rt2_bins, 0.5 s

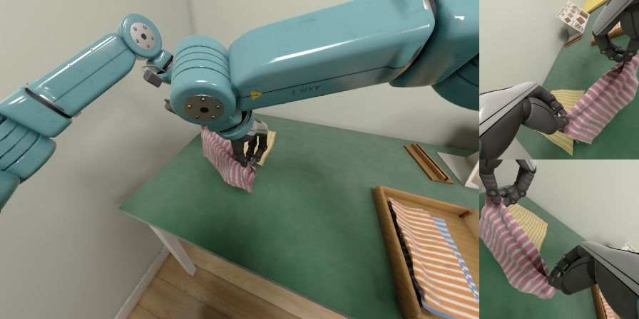R 503 -18 947, 0 0 -100, 74 -67 0, 0, tips 18 40 124, 22 53 123, 4 47 118. L 654 98 969, 0 0 -100, -47 88 0, 0, tips 17 -42 123, 21 -55 124, 5 -46 117. Base. Head 0 42. Camera 230 1 1198, 74 0 -67, 0 -100 0

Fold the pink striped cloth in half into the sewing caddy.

0 128 128 128 128 128 128 255 128 128 128 128 128 128 128 128 128 128 128 128 128 128 128 255 128 128 128 127 129 128 128 128 128 131 127 82 128 128
